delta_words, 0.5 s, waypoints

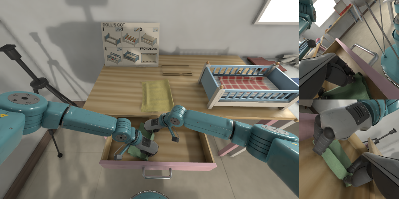R 13 604 297, 2 99 14, -99 0 13, 0, tips 13 38 124, 21 48 125, 6 50 126. L -2 604 181, 0 100 0, -99 0 12, 0, tips 14 -37 125, 22 -49 125, 4 -47 125. Base. Head 0 49. Camera 1312, 0 75 66, 100 0 0

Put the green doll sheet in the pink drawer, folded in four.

R right 0 tipaway 0 open 37t502483500i500524500m497522499 L right 0 tipaway 0 open 37t501516499i499477500m501475500 B500500500
